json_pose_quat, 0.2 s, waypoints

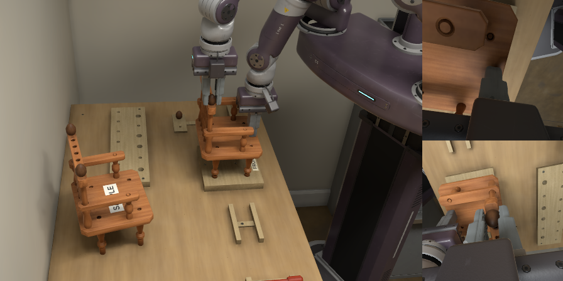R 406 -154 283, 0 1 -100, 91 -41 0, 19. L 264 -164 134, 0 0 -100, -91 41 0, 0. Base. Camera 970 667 925, -45 -65 -61, -84 53 6
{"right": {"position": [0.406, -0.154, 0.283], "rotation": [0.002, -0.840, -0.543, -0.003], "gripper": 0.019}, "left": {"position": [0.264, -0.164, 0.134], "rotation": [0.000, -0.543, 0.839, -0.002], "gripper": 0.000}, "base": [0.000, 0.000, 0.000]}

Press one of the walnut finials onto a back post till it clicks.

{"right": {"position": [0.407, -0.155, 0.283], "gripper": 0.036}, "left": {"position": [0.263, -0.163, 0.130]}, "base": [0.000, 0.000, 0.001]}
